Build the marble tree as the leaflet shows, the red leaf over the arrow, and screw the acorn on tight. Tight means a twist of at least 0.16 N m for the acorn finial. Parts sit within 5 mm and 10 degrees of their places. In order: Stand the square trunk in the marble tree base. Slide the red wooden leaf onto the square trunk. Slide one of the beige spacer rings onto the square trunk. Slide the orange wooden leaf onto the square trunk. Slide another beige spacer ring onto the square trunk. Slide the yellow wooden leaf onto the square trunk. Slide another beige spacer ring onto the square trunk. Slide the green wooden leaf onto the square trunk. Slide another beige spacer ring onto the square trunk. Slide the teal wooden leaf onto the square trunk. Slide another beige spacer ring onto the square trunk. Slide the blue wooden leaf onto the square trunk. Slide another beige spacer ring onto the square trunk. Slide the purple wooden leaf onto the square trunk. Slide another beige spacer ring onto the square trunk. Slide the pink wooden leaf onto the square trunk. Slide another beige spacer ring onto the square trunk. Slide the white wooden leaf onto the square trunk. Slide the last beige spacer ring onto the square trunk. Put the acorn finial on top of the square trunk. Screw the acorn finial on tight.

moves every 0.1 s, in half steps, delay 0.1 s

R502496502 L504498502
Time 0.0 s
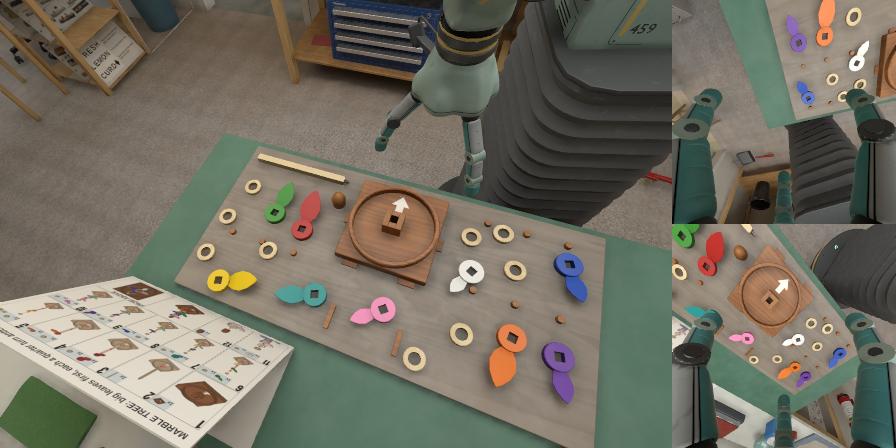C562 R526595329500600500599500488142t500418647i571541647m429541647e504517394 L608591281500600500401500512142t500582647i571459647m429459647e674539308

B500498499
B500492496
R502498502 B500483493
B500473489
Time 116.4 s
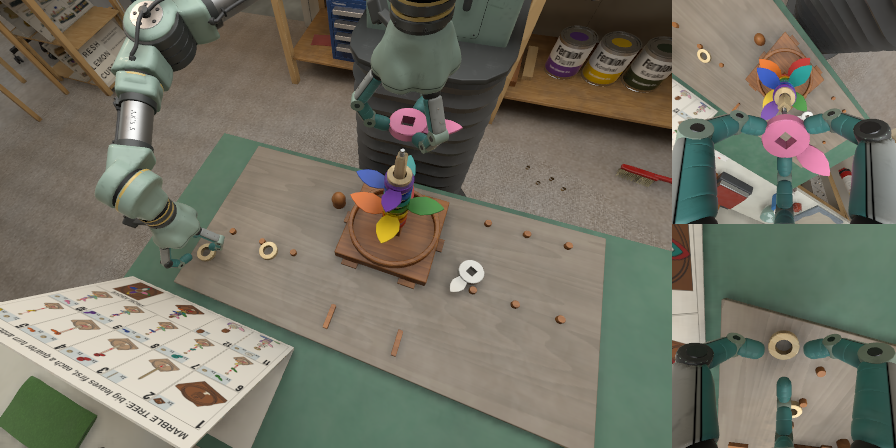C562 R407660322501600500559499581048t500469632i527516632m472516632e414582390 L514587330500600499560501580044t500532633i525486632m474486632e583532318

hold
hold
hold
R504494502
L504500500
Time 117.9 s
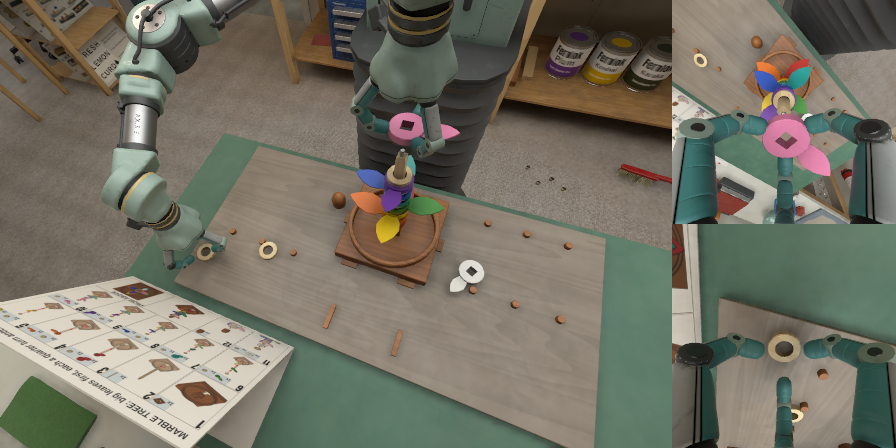C562 R407663322500600500559500581048t500469632i527516632m472516632e415583390 L514591331501600502562498578044t500532634i525487632m474487632e583534317

R504528502 L502568502
R502514502t500504500i496498500m504497500 L504562502
R504504502498500502500 L504558504
Ri496498500 L504558502t500491496i493506497
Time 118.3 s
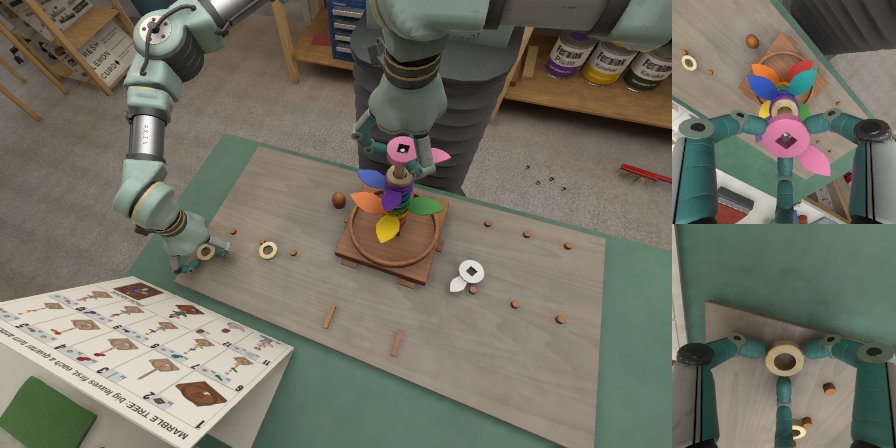C562 R407669322500600500559500581044t500470632i526515632m474515632e416586389 L513603331501600502563498578044t500532634i525487632m474487632e582541314

Rt500506500i496498500m504498500 L504556502
Ri496498500m504498500 L502546500t500495498i496503499m504504498
Rt500501499i498499499m502500499 L502528502t500500501i499500500m501500500
R502490502t500502498i495496497m505497497 Lt500502502i501499500m499499500
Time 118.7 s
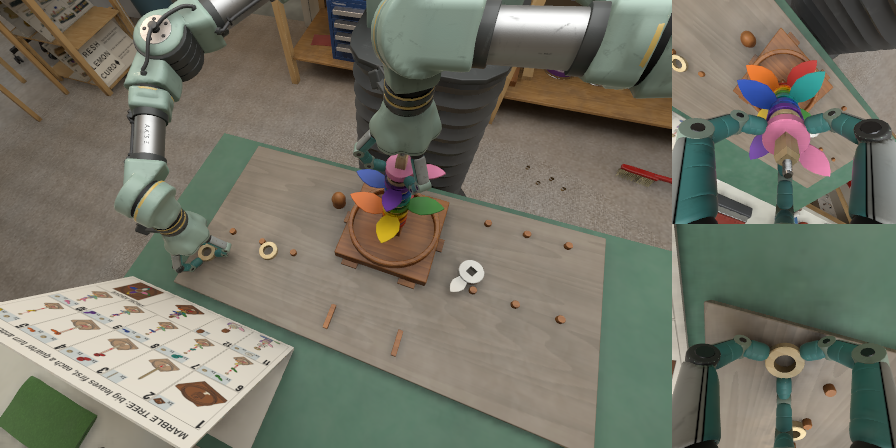C562 R408669322500600500559501581038t500474633i523514633m476514633e416586389 L514612331501600502563497578045t500533634i526487633m474487632e581547312

R502478502t500505496i491494494m509494494 L504496502t500502503i502499499m498499500
R508458503t500507497i490494495m510494495 L507480495t500504504i503499500m497499501
R520436504i491495495 L512460481t500502503
R548420504m509495496 L522454452t500500501i503498503m497498503
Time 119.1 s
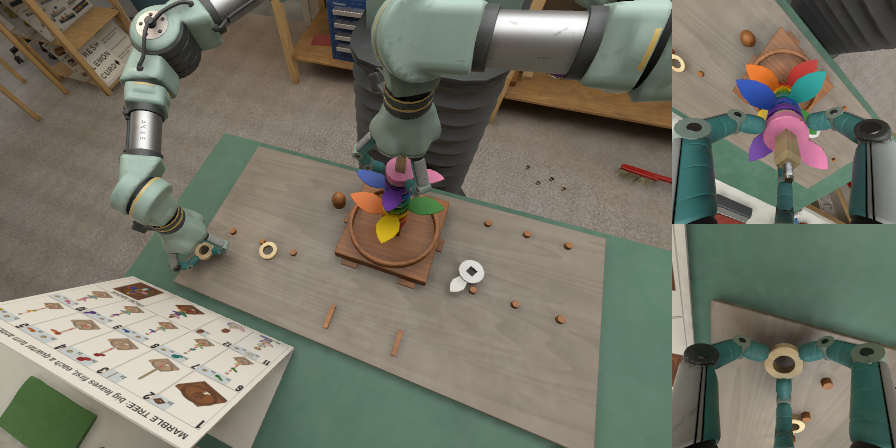C562 R408665322500600500559500581036t500474632i522512631m477513631e415585390 L514612330501600502563498578051t500536638i528485633m471485633e581548312

R580410507 L535466417t500497497i502498503e544490500
R608406510 L552486392t500498497m499498502
R626404511 L563502381i500499501
R633404512 L575522398t500501500
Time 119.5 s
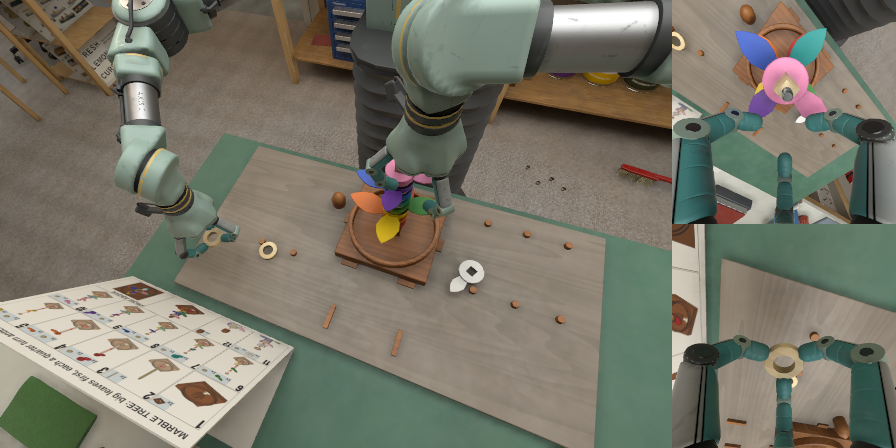C562 R419652323499600499559501581036t500474632i522512631m477513631e413576392 L518607319501600502563498578053t500534636i530483636m469483636e588545312

R635404514 L585552427498498500500
R635404514 L594586454498496500500t500501502i501499502m499499502
R635404514 L601614471496494500500t500501502
R637404512 L600630481
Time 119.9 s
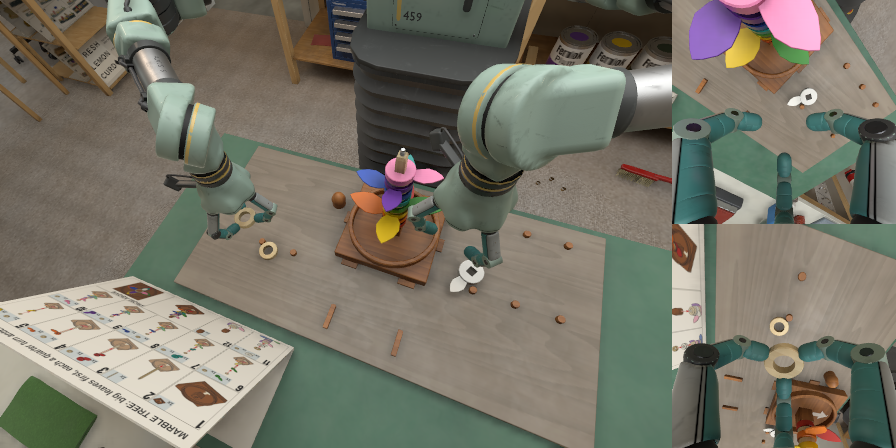C562 R444634325499600499559501581036t500474632i522512631m477513631e414567390 L534617303501600502561498579055t500535637i531482637m469482637e602550311

R637406512 L598640487498496500500
R635406512 L580640499498496502500
R633406514 L555638517498494502500
R633406514 L527622533
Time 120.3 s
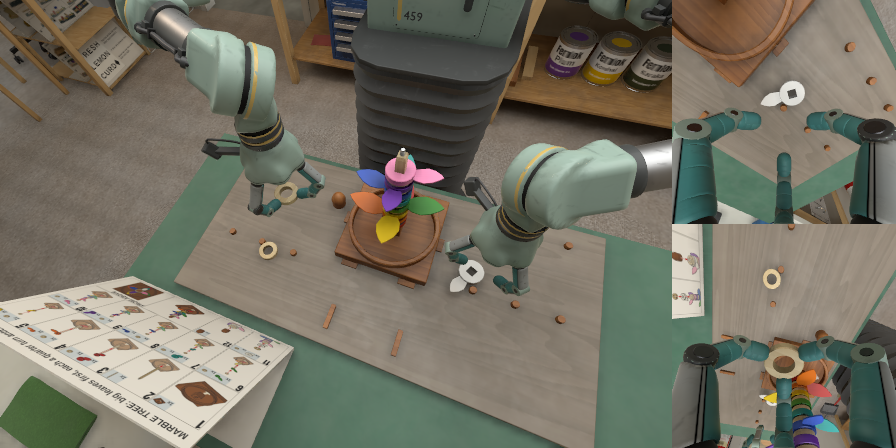C562 R468617327499600499559501581036t500474632i522512631m477513631e421557382 L550642301500600501559499581057t500536638i531482638m468482638e616564311

R633406516 L505596535498496500500
R631406514t500507496i491496496m508494496 L498562526
R631406514 L495530514
R629416513
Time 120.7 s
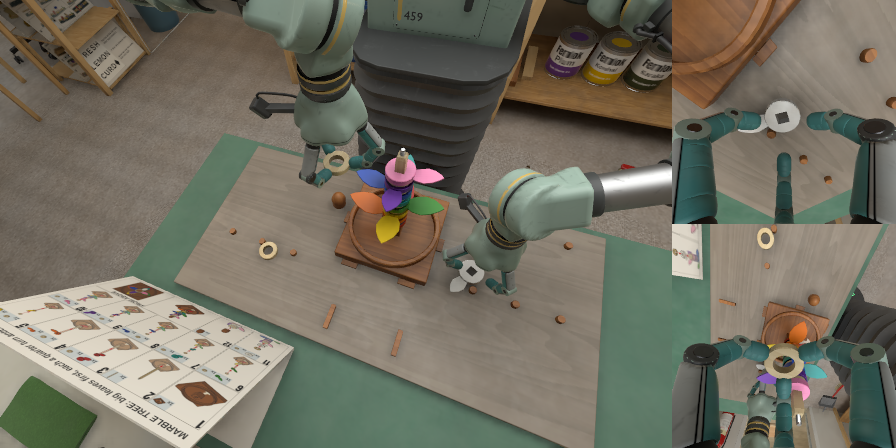C562 R491601329499600499559501581036t500474632i522513631m477513632e434547373 L552658305500600500558500582057t500536638i531482638m468482638e618576311

R625430515
R603452513
R571474510
R538488505
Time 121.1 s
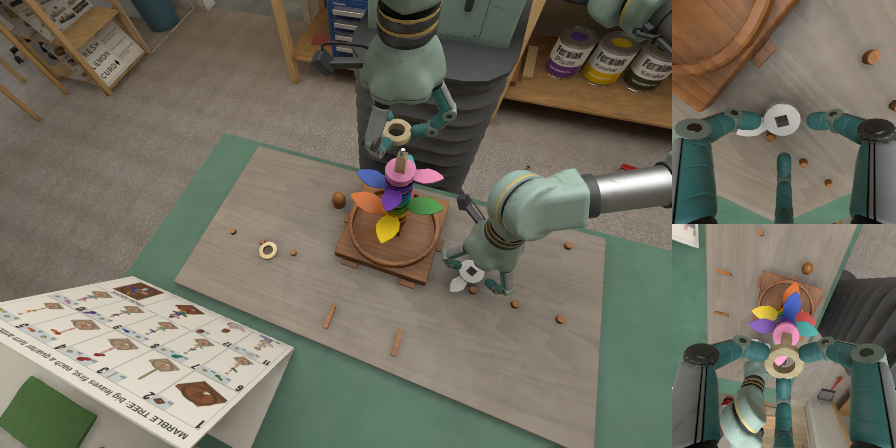C562 R512590331499600500559501581036t500474632i522513631m477513632e450538366 L552659306500600500557500582057t500536638i531482638m468482638e618576311

R514496503500500498500
hold
hold
hold
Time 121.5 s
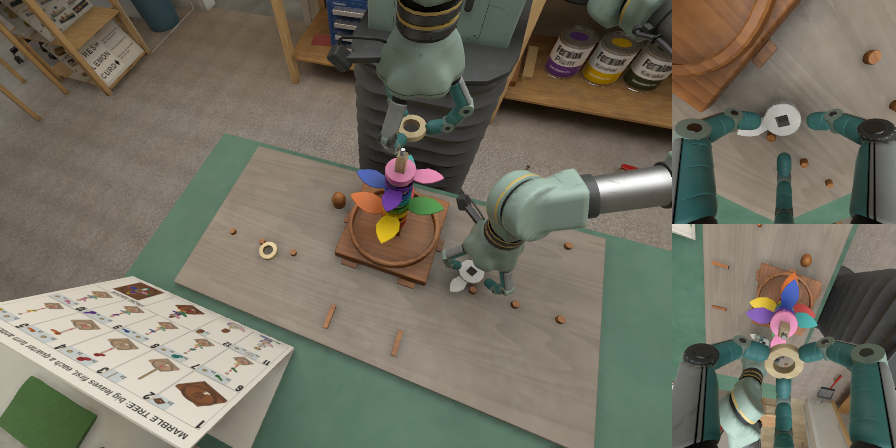C562 R515589331500600500559500581036t500474632i522513631m477513632e454537364 L552659305500600500557500582057t500536638i531482638m468482638e618576311

hold
hold
hold
R495500506 L496498504
R493500505
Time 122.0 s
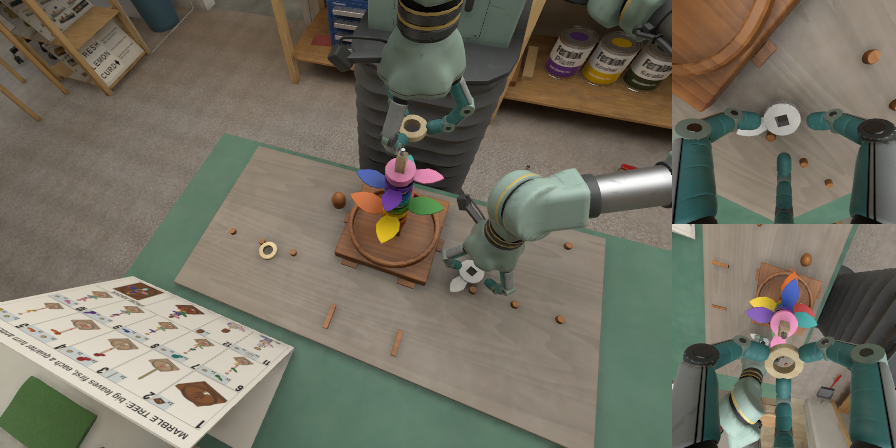C562 R516589331500600500559500581036t500474632i522513631m477513632e454538364 L552659305500600500557500582057t500536638i531482638m468482638e618576311

hold
hold
hold
R496508504496500498500 L498508504
